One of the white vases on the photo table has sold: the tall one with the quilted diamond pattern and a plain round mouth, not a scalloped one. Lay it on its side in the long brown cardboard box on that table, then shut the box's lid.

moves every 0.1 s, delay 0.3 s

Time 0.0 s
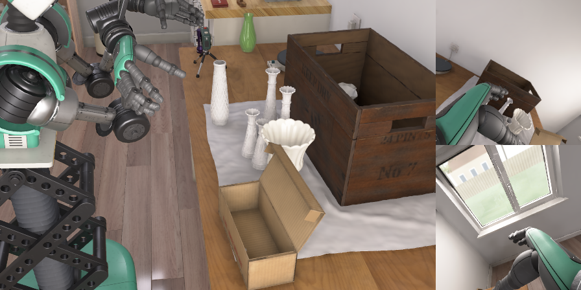C534 R475598448583548471468499405096t515488623i521606624m504606625r487607622l472604602e440656515 L476612578549532419413505450096t515512623i521394624m504394625r487393622l472396602e398677617

hold
Rm500498500
Ri498500500m500481499r500489501l500498501
Ri496500500m500456485r500458494l502476507
Ri495500500m502444462r502436467l506446496
Ri496500500m502457456r503447447l507438468
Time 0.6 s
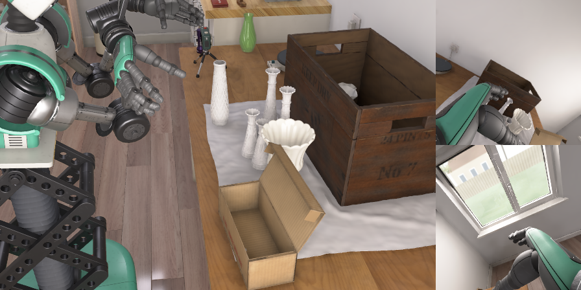C534 R475598448583548471468499405096t515488623i521606624m504605625r487607622l472604602e440656515 L476612578549532419413505450096t515512623i521394624m504394625r487393622l472396602e398677617

Rm502480467r502475452l504460454
Rl502486464
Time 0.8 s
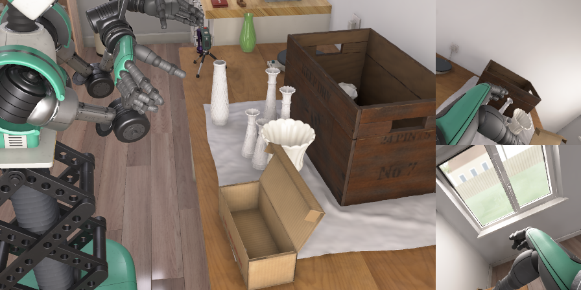C534 R475598448583548471468499405087t515488623i518605624m504575619r487580621l473591608e440656515 L476612578549532419413505450096t515512623i521394624m504394625r487393622l472396602e398677617

Rm500498493r500500493
Ri500497501m500500495r500500497l501501493 Lr500501500
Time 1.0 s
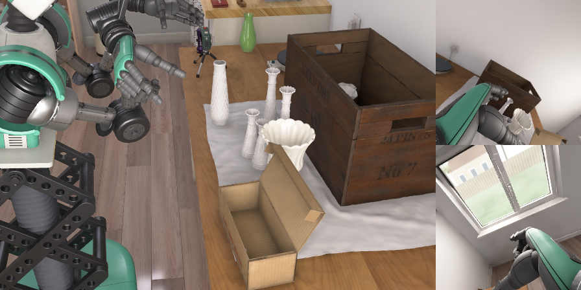C534 R475598448583548471468499405073t515488623i516605624m506546586r490540582l478542588e440656515 L476612578549532419413505450096t515512623i521394624m504394625r487393622l472396602e398677617

R502500501499499500500t500506501i500489501 L501500501501500500500t500496501i500505501m500505500r500505500l500503502
R507502502499498500500t500511501i500484501e500507493 L503500503503501500500
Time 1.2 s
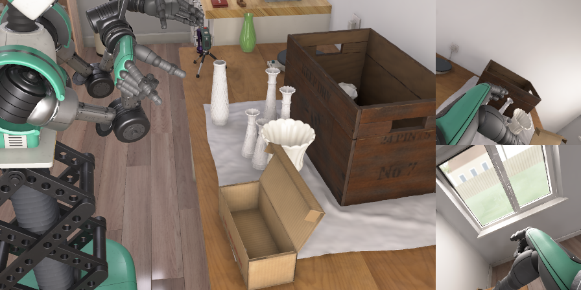C534 R475598448583548471468499405072t515488623i515605624m506543578r490540568l478538565e440656515 L476612578549532419413505450096t515512623i521394624m504394625r487393622l472396602e398677617

R514504504497496499500t500512501i500486500l500500499e500514485 L506501507507501501500i500505501m500505500r500505500l500503502
R521505507495495499500t500513500i500488500e499519479 L509503510511502501500t500497501i500501500m500501500r500504500l500503502
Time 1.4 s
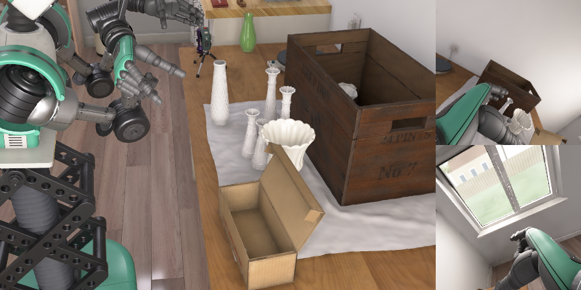C534 R475598448583548471468499405071t515488623i515604624m506543575r490540567l479539561e440656515 L476612578549532419413505450096t515512623i521394624m504394625r487394622l472396602e398677617

R528506510493493498500t500513500i500487500e496524474 L512504513514502502500t500489502i500505501m500502500
R535507513492490498500t500513500i500487500e495526466 L514505515516503502500t500497500i500502500m500503500
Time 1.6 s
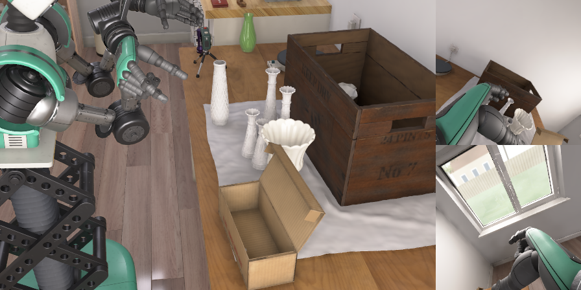C534 R477598449583548472469498405057t515496624i516592625m506544574r490540566l479539560e440657514 L476612579548535419413506451095t515508624i521399625m504398625r487398622l472398604e398676618

R540508516490488497500t500513500i500488500e493529457 L514506517518503502500t500493501i500504501
R544509519488487496500t500511500i500488500e492528449 L514507517519503502500t500485501i500508501m500505500
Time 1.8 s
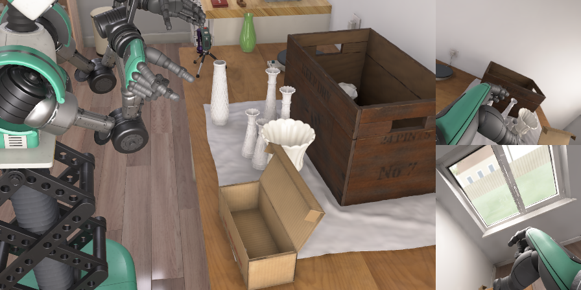C534 R482599451585546473473494404047t515503624i516585625m506544574r490540566l478539559e440661510 L478614581546542422412510453093t515507624i521400625m504399625r488400622l472400605e399674620

R544509522487486494500t500510500i500489500e491524443 L514507516519503502500t500503499i500499499m500501500
R542508524487486494500t500509500i500489500e492518440 L515508516518503502500i500497499m500499500
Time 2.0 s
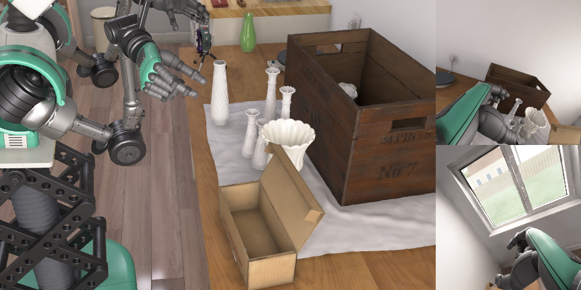C534 R490601454587543477480488403035t515511624i516577625m506544574r490540566l478539559e439666504 L481615585544552426411514456085t515502625i521403626m504401625r488401622l472401605e401670624

R538507525487486493500t500509500i500496500e491511443 L515509516518503501500m500498500
R534506525487486492500t500510500i500496500e489508457 L514510515519503501500
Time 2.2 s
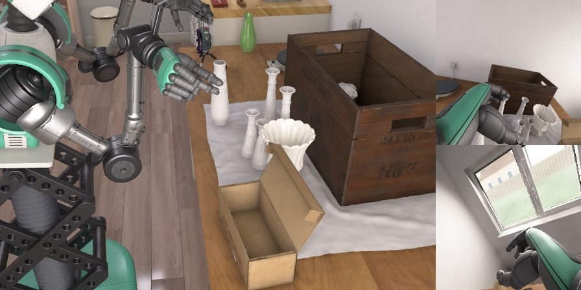C534 R499603458590539481488480403024t515517624i516570625m506543574r490540566l478539559e437672494 L484617589542562433410518461075t515495626i521407627m504403625r488401622l472401605e402667628

R529506527487486491500t500504499i500494499e486508472 L513511515519502502500
R525505528487487491500t501518494i503478492m500500498r500500498l501500498e486507480 L513513515518502502500
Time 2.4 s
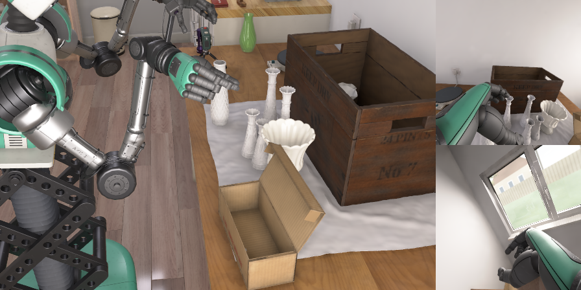C534 R508604463593533486496471404016t515523624i516564625m506543574r490540566l478539559e436675482 L487619592539570441409522466085t515502625i521403625m504402625r488401622l472401605e403663631

R521504529487488490500t500503500i499500500m500500501r500500501l501500500 L512514513518503502500
R518503528488488489500t501509498i501494498m500500499r500500499 L512515512518503502500
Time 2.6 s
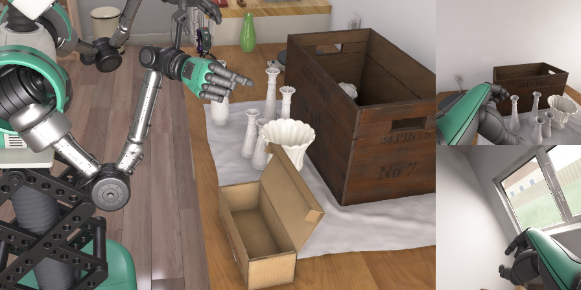C534 R513605467595529491501465406012t515527624i516563625m506543574r490540566l478539559e434677472 L489621595538576447408525470087t515504624i521402625m504402625r488401622l472401605e403660633

R514503528488488488500t502516494i502488494m500500497r500501498l500500498 L511516511519503501500
R510502529489488488500t500497501i499504501m500500501r500500501l500500501 L510517510519503501500
